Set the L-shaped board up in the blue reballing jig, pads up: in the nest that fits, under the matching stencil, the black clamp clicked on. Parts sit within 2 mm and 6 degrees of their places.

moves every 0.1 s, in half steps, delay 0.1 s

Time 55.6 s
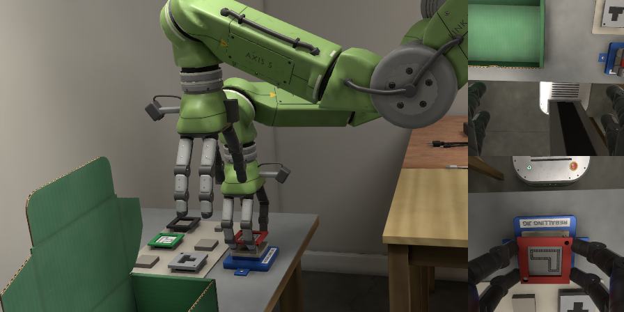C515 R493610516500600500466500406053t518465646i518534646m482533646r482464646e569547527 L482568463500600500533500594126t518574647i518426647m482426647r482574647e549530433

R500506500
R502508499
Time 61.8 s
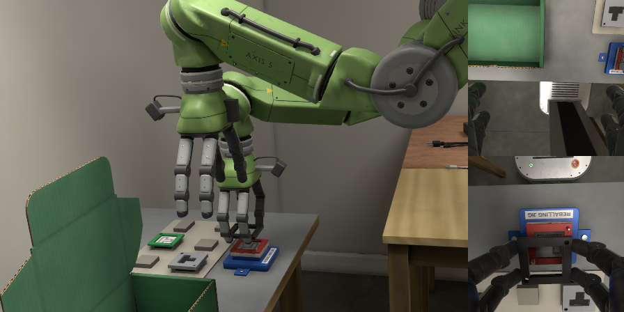C515 R492608517500600501466501406052t518465646i518534646m482534646r482465646e568548527 L482568463500600500533500594126t518574647i518426647m482426647r482574647e549530433

hold
hold
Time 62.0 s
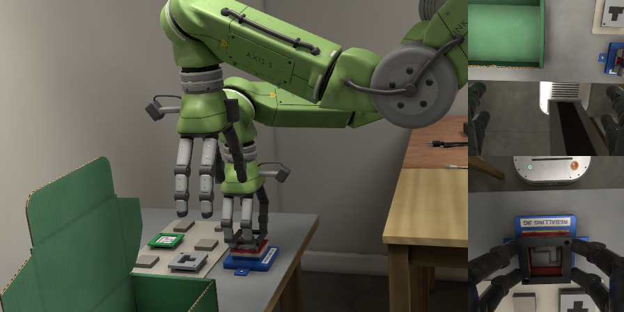C515 R493610516500600500466500406052t518465646i518534646m482534646r482465646e569548527 L482568463500600500533500594126t518574647i518426647m482426647r482574647e549530433

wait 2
R502500499
R502504499
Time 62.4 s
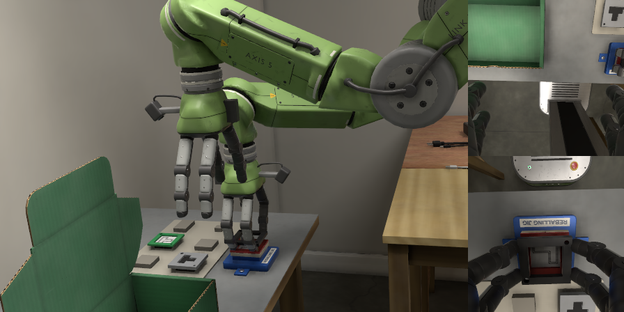C515 R493610516500600500466500406052t518465646i518534646m482534646r482465646e569548527 L482568463500600500533500594126t518574647i518426647m482426647r482574647e549530433

R502508499
R502510499
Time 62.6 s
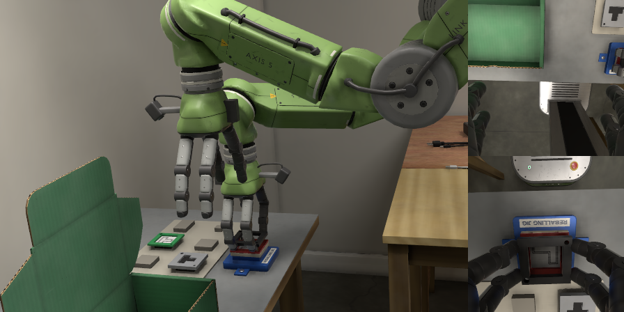C515 R493610516500600500466500406052t518465646i518534646m482534646r482465646e569548527 L482568463500600500533500594126t518574647i518426647m482426647r482574647e549530433

R503510501
R503510501
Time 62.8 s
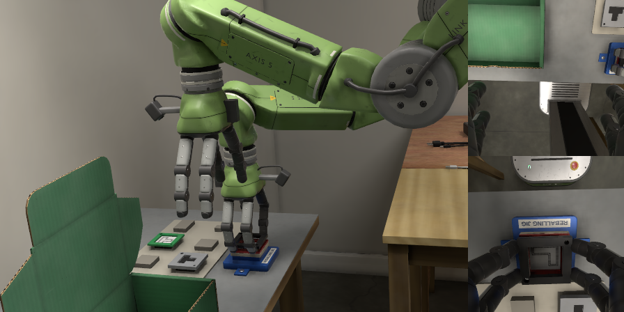C515 R493612516500600500466500406052t518465646i518533646m482534646r482465646e569549527 L482568463500600500533500594126t518574647i518426647m482426647r482574647e549530433

R502512499
R502510499
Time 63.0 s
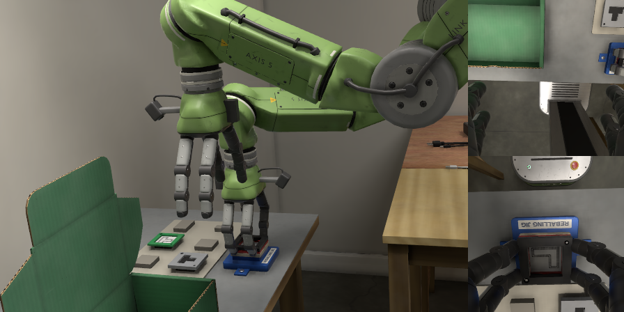C515 R493612516500600500466500406052t518465646i518533646m482534646r482465646e569549527 L482568463500600500533500594126t518574647i518426647m482426647r482574647e549530433

hold
hold
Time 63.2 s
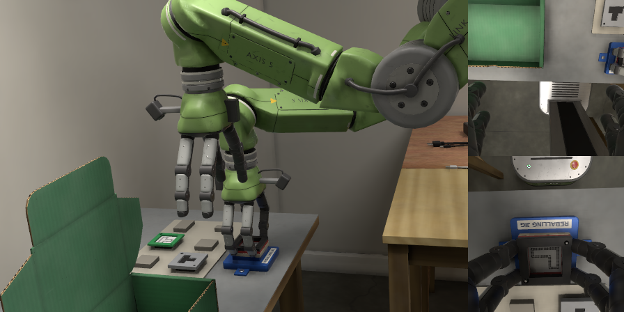C515 R493613516500600500466500406052t518465646i518533646m482533646r482465646e569549527 L483568463500600500533500594126t518574647i518426647m482426647r482574647e549530433

R503498501
R503492501
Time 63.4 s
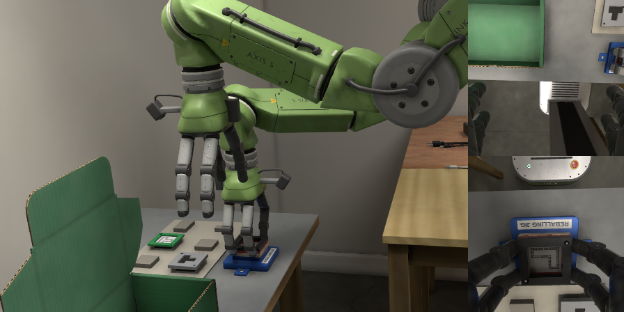C515 R493613516500600500466500406052t518465646i518533646m482533646r482465646e569549527 L483568463500600500533500594126t518574647i518426647m482426647r482574647e549530433

R502492499500502500500
R502492499
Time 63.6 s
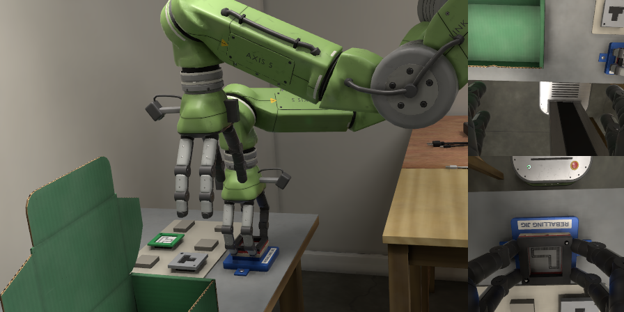C515 R493612516500600500466500406052t518465646i518533646m482534646r482465646e569549527 L482568463500600500533500594126t518574647i518426647m482426647r482574647e549530433

hold
hold
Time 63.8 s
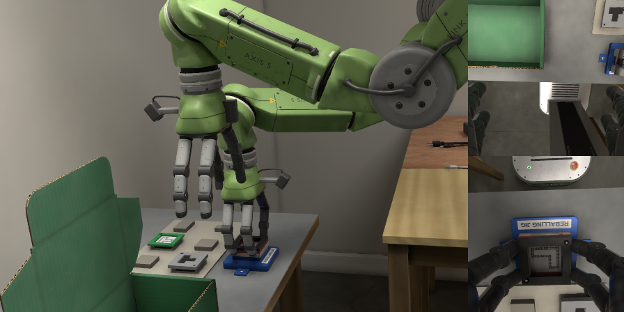C515 R493612516501600500466500406052t518465646i518533646m482534646r482465646e569549527 L482568463500600500533500594126t518574647i518426647m482426647r482574647e549530433

R502496499t500511498i500484497m500484497r500517497
R502498499t500504499i500495499m500495499r500506499
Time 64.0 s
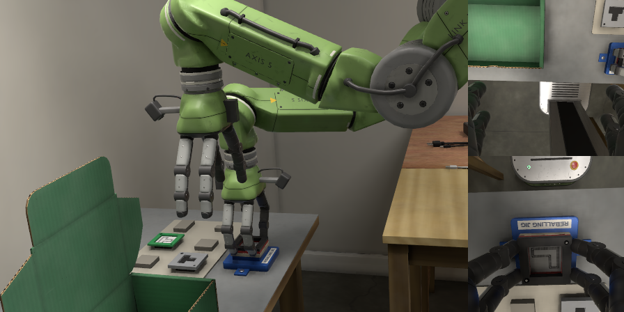C515 R493612516500600500466500406053t518464646i518534646m482534646r482465647e569549527 L482568463500600500533500594126t518574647i518426647m482426647r482574647e549530433

R502498499t500499500i500501500m500501500r500499500
Rt500499500i500501500m500501500r500499500
Rt500499500i500502500m500502500r500499500
R503496501t500498500i500502500m500502500r500498500
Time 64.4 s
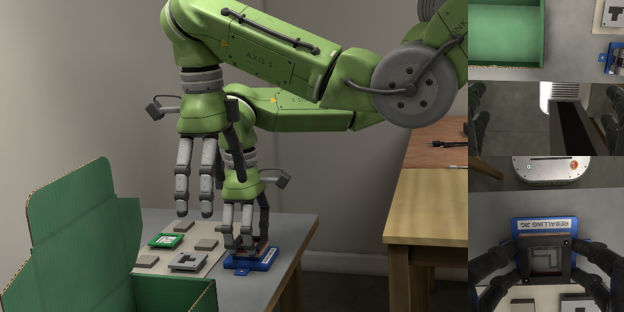C515 R493612516500600500466500406056t518463646i518535646m482536646r482463647e569549527 L482568463500600500533500594126t518574647i518426647m482426647r482574647e549530433

R503480501t500495500i500506500m500506500r500495500
R502460499t500489500i500511500m500511500r500489500
